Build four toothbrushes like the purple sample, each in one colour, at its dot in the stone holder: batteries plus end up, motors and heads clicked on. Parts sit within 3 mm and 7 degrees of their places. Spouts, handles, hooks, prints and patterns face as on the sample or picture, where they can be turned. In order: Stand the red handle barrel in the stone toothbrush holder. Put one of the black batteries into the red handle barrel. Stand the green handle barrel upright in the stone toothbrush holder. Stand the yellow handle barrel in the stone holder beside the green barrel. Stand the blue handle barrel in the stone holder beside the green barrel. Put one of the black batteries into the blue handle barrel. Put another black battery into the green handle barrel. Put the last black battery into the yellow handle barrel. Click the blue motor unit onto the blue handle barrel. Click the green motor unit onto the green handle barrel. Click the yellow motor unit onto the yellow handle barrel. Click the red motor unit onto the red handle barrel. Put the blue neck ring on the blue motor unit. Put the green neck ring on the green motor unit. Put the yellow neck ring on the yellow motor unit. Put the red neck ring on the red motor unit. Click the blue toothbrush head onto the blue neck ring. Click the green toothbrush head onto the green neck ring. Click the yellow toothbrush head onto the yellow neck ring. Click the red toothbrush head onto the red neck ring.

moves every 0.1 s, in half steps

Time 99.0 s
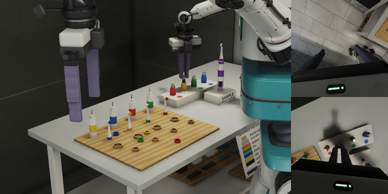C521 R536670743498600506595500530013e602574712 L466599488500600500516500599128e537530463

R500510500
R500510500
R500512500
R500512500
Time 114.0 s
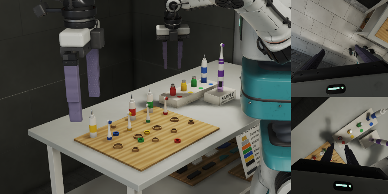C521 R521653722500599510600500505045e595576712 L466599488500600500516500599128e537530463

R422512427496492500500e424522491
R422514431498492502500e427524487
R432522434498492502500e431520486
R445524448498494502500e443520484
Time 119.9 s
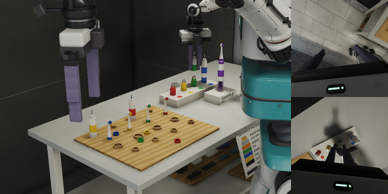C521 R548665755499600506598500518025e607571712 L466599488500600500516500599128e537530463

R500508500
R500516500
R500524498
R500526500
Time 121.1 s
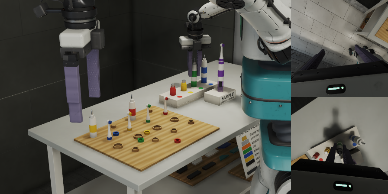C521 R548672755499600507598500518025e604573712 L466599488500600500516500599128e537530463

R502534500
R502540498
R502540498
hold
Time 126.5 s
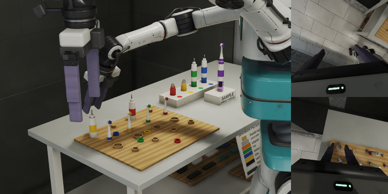C521 R447667648468591528566500575044e531594669 L466599488500600500516500599128e537530463

R502572500
R502574500500498500500
R500566500
R500548500
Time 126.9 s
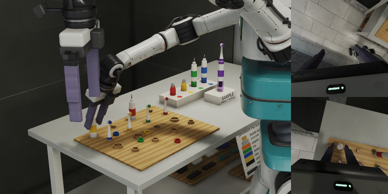C521 R447682648468591528565500576044e532600665 L466599488500600500516500599128e537530463

R500530500
hold
R500504500
R500500500
R500500500500500500460
R500500500500500500460
R500500500500500500460
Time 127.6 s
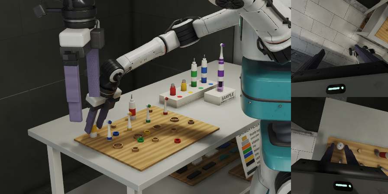C521 R447685648468591527565500576044e532602664 L466599488500600500516500599128e537530463

hold
hold
R500500500500500500475
hold
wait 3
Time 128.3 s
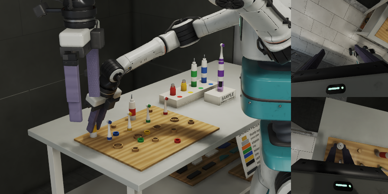C521 R447685648468591527565500576024e532602664 L466599488500600500516500599128e537530463

R500482500
R500466502
R503454512500502500500
R512452527
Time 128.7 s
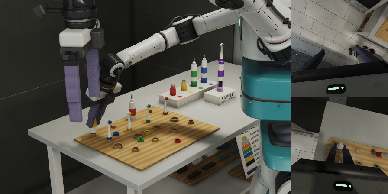C521 R447679649468591528565500576024e532599667 L466599488500600500516500599128e537530463

R525458556500504500500
R535468582500506500500
R540478595500508498500
R542482597500508498500e552492565
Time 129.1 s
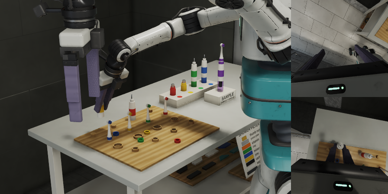C521 R454671665469591529568500573024e539595681 L466599488500600500516500599128e537530463

R542486597500508500500
R544488599500508500500
R546486597500508500500
R548486595500508500500
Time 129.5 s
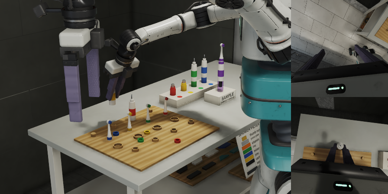C521 R464668686470591530573501569024e552593694 L466599488500600500516500599128e537530463

R554488594500508498500
R559486590500508498500
R565486584500510500500
R571486579500510500500
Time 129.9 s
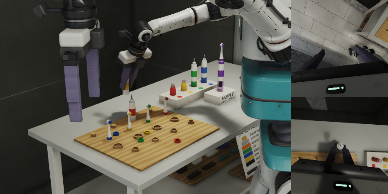C521 R477665706473591532577500564024e566588704 L466599488500600500516500599128e537530463

R576486573500508500500
R580486569500508498500
R586486563500510498500
R591486558500510500500
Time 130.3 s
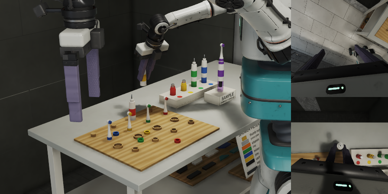C521 R495662721475591534581500559024e583582710 L466599488500600500516500599128e537530463

R593486554500508500500
R593486552500508498500
R595488550500508498500
R595490550500508500500
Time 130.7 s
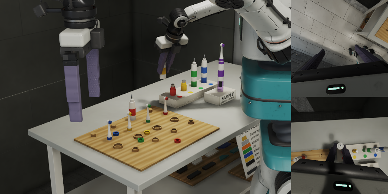C521 R516659733478591536584500554024e602574712 L466599488500600500516500599128e537530463

R591492548500506500500
R583498545500506498500
R562510534
R539522520500502500500
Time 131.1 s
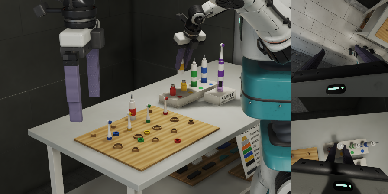C521 R533659742479591536587500550024e615566710 L466599488500600500516500599128e537530463

R517528511
R506526504
R500516498
hold
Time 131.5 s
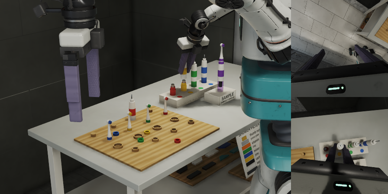C521 R536664743479591537587500550024e615566710 L466599488500600500516500599128e537530463

hold
hold
hold
R500506500
R500516500
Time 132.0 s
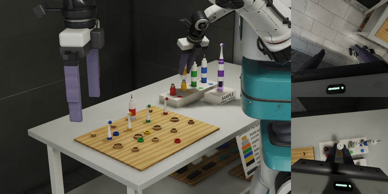C521 R536665743479591537587500550024e614566710 L466599488500600500516500599128e537530463

R500524500
R500526500
R502522500
R500516498
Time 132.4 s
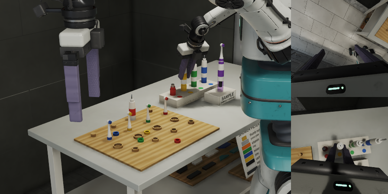C521 R536670743479591537587500550024e612568711 L466599488500600500516500599128e537530463

R500510498
hold
hold
R500500500
hold
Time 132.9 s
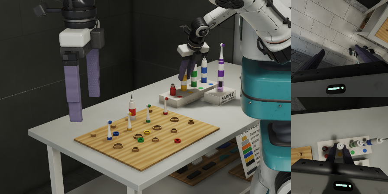C521 R536671743479591537587500550024e612568711 L466599488500600500516500599128e537530463

R500506500
R500512500
R500520500
R500528500
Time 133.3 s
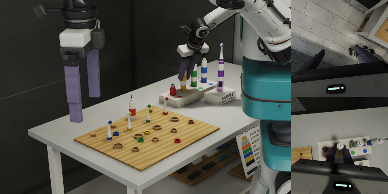C521 R535671743478590538587500550024e611569711 L466599488500600500516500599128e537530463

R502532498
R504538498
hold
hold
hold
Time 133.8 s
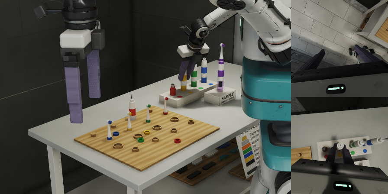C521 R535671743479590538587500549024e611569711 L466599488500600500516500599128e537530463

R502528498
R502518498
R502508498
R500502498496500498520
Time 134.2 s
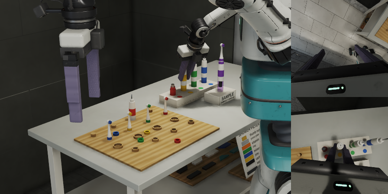C521 R536671743479590538587500550024e612568711 L466599488500600500516500599128e537530463

R500500498
hold
hold
hold
hold
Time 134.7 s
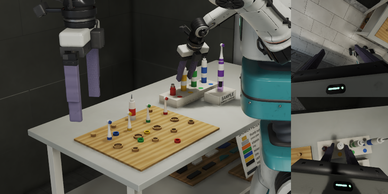C521 R536671743479591537587500550044e612568711 L466599488500600500516500599128e537530463

R505492490
R508482474
R499470450498500500500
R482466431496500498500
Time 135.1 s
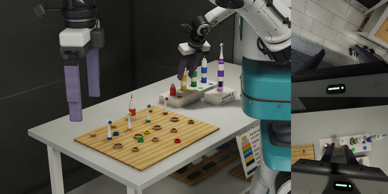C521 R536668737479591536587500550044e614566710 L466599488500600500516500599128e537530463

R459470423494500498500
R439478422494498498500
R428484427494498496500
R424488431494500496500
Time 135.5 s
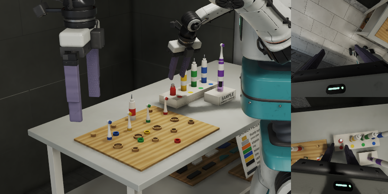C521 R524662721481593532586500550044e606572712 L466599488500600500516500599128e537530463

R422490433494500496500e422536505
R422488435494500498500e416532497
R420486435494498498500
R424492433492498496500
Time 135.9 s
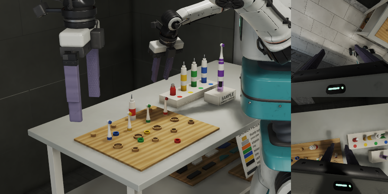C521 R507659706484595528586500551044e587580711 L466599488500600500516500599128e537530463

R422488433494500498500
R422490433494500498500
R424494437494500498500
R429498442496498498500
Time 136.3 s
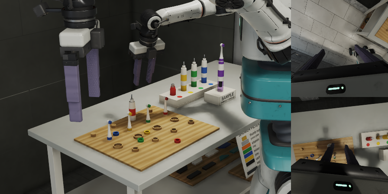C521 R490657692486596523586500551044e568585705 L466599488500600500516500599128e537530463

R447508455
R466518470498500500500
R483524487
R494524496
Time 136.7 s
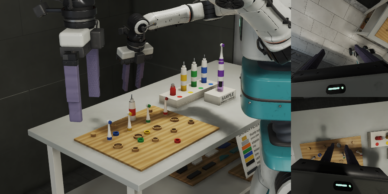C521 R482660684488597522586500551044e558588700 L466599488500600500516500599128e537530463

R500516500
hold
hold
hold
hold
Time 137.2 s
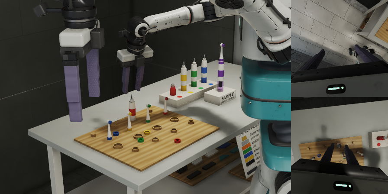C521 R481662684487597522586500551044e558589700 L466599488500600500516500599128e537530463

R500516498
R502534498
R502556500
R500572500
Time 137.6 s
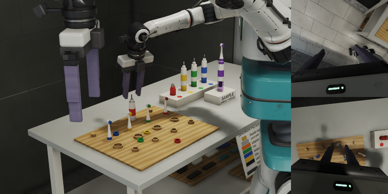C521 R482669684487597522586500551044e558592699 L466599488500600500516500599128e537530463

R500576500
R500568500
R500548500
R500530498
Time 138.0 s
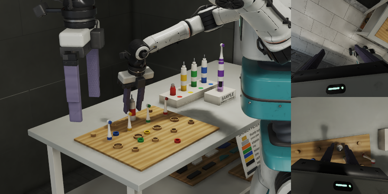C521 R482684684487597522586500551044e557597696 L466599488500600500516500599128e537530463

R500514500
hold
hold
R500498500502498502460
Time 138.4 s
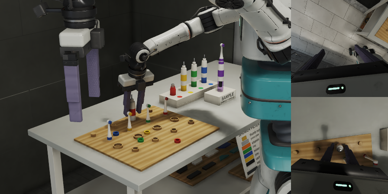C521 R482686684487597522586500551044e557598696 L466599488500600500516500599128e537530463

R500500500502500502460
R500500500500500500460
hold
hold
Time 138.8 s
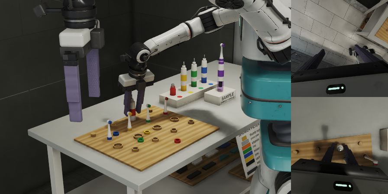C521 R482685684486596522586500552030e557598696 L466599488500600500516500599128e537530463

R500500500500500500471
hold
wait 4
R500484500
R502466502
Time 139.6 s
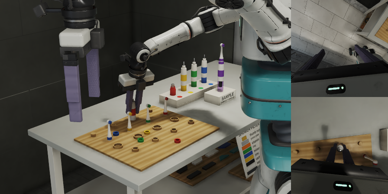C521 R482684684486596522586500552025e557597696 L466599488500600500516500599128e537530463

R509452511
R519446521
R539448543500498500500
R556456564500494500500
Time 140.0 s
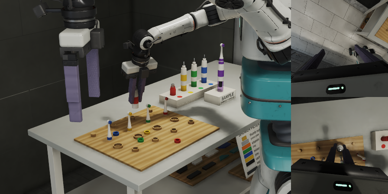C521 R486673689486596523585500552025e564592702 L466599488500600500516500599128e537530463

R568464574500494498500
R569468576500494498500
R567472576500494500500
R567472578500494500500
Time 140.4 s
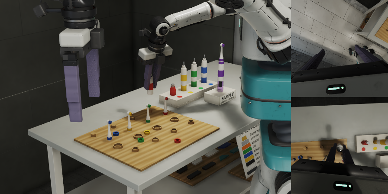C521 R501666706485596522583500556025e582584710 L466599488500600500516500599128e537530463

R569472578500494500500
R569474576500494500500
R566478574500494498500
R560484568500496498500
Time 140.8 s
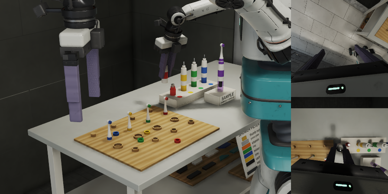C521 R516660723484596521580500560025e599575712 L466599488500600500516500599128e537530463

R545500551
R528516532
R513524517
R504524506
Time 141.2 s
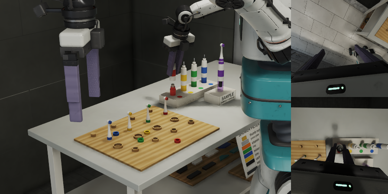C521 R523662731484596521579500561025e605572712 L466599488500600500516500599128e537530463

R500516500
hold
hold
R500500500500498500500
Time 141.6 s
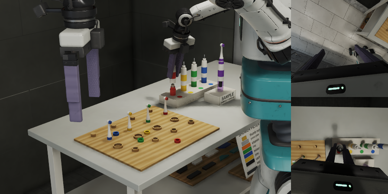C521 R523665731484596521579500561025e604573712 L466599488500600500516500599128e537530463

hold
hold
hold
R500508500
R500516500
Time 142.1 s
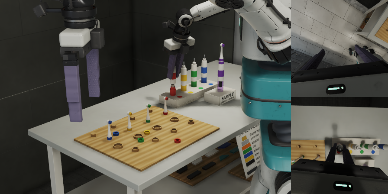C521 R523666731484596521579500561025e604573712 L466599488500600500516500599128e537530463

R500524498
R500526500
R500522500
R500516500
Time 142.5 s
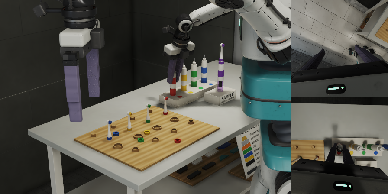C521 R523671731484596521579500561025e603574712 L466599488500600500516500599128e537530463

R500510500
hold
hold
R500508500
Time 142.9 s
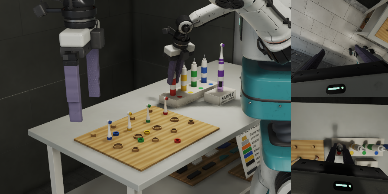C521 R523671731484596521579500561025e602575712 L466599488500600500516500599128e537530463

R500514500
R500520500
R500528500
R502534498
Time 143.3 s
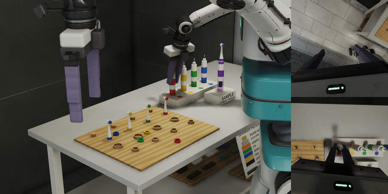C521 R523672731483596522579500561025e602575712 L466599488500600500516500599128e537530463

R502540498498500500500
R504540498
hold
hold
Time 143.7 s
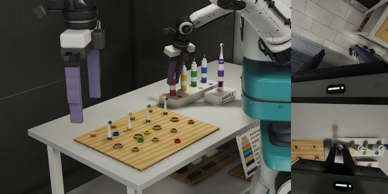C521 R523672731483596522579500561025e602575712 L466599488500600500516500599128e537530463

R500528500
R500518500
R500510500
R502502498498500500520
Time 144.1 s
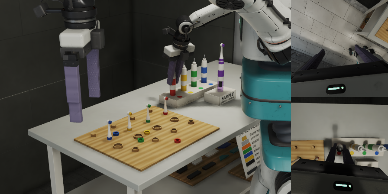C521 R523672731483596521579500561025e602575712 L466599488500600500516500599128e537531463

hold
R500502500
hold
hold
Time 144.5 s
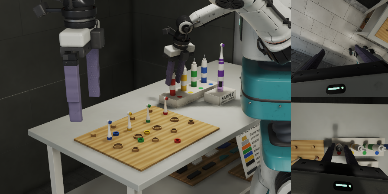C521 R523672731483596521579501561045e602575712 L466599488500600500516500599128e537530463

R500500500
hold
hold
hold
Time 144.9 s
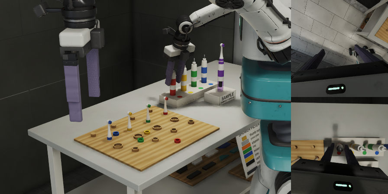C521 R523672731483596521579501561045e602575712 L466599488500600500516500599128e537530463

hold
hold
hold
R507492490
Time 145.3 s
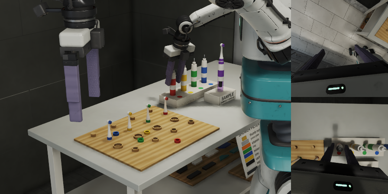C521 R523672731483596521579501561045e602575712 L466599488500600500516500599128e537530463

R512482475
R503472446498504500500
R491468423496508498500
R467474414496510498500
